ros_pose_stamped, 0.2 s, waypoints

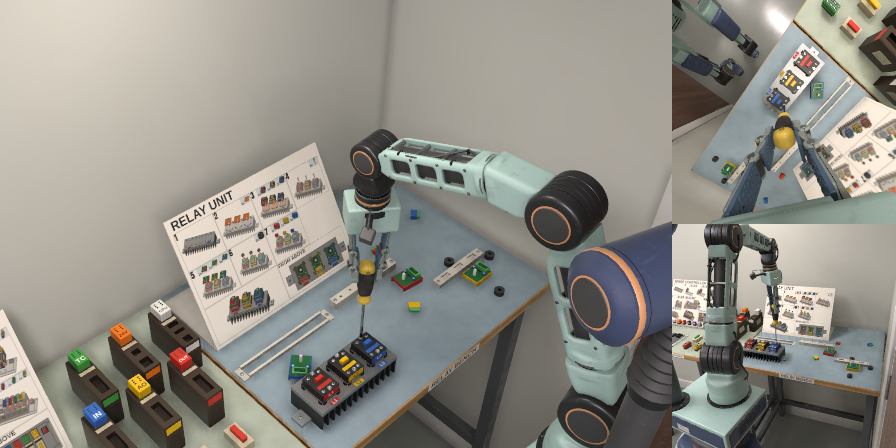R 508 88 268, 3 -3 -100, 50 86 -1, 31. Base. Camera -337 883 1382, 58 -49 -65, -62 -78 4
pose: {position: {x: 0.5085, y: 0.0876, z: 0.2683}, orientation: {x: 0.261, y: 0.965, z: -0.010, w: 0.016}}
gripper: {position: 0.0307}
base: {forward: 0.0000, left: 0.0000, turn_left: 0.000}

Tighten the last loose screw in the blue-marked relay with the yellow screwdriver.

pose: {position: {x: 0.5090, y: 0.0878, z: 0.2653}, orientation: {x: 0.263, y: 0.965, z: -0.011, w: 0.015}}
gripper: {position: 0.0221}
